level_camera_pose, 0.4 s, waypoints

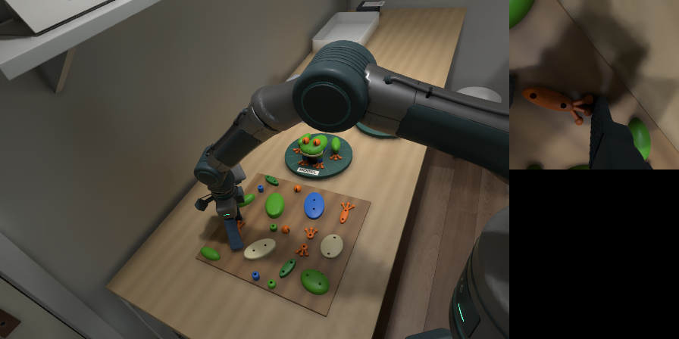R -191 728 609, -1 99 14, -5 -14 99, 84. Base. Camera 748, -12 66 74, 98 18 0
R452682402499599514495486599084 B500500500

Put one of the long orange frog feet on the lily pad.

R452683402500599514494486599071
